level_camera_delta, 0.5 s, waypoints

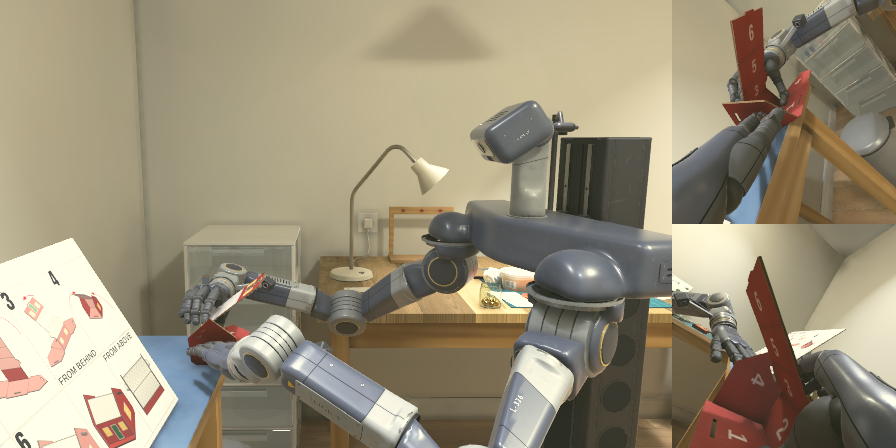R -245 367 994, 1 63 -78, -11 -77 -62, 72, tips 16 6 123, 21 94 126, 4 93 125, -12 94 122, -27 94 107. L -178 422 834, -30 92 26, 40 37 -84, 29, tips 56 -104 74, 27 -143 97, 3 -154 102, -17 -145 98, -40 -123 85. Base. Camera 1231, 0 15 99, 100 0 0

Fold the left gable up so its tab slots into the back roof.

R499507499500500500516t497484498i500498500m500500500r500500500l499502499 L500500501500500499501t500500500i500500501m502498497r500500500l500499500 B500500500
